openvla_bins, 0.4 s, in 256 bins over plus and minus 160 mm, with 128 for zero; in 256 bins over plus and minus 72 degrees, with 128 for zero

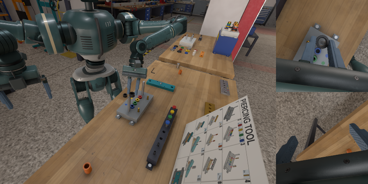R -393 29 488, -7 79 61, 84 -28 47, 110. L -27 1 638, -13 98 17, -98 -15 11, 26. Base. Camera 549, 6 -79 -61

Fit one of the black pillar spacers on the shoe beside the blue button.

128 128 128 128 128 128 255 121 127 131 128 130 129 38 128 128 128
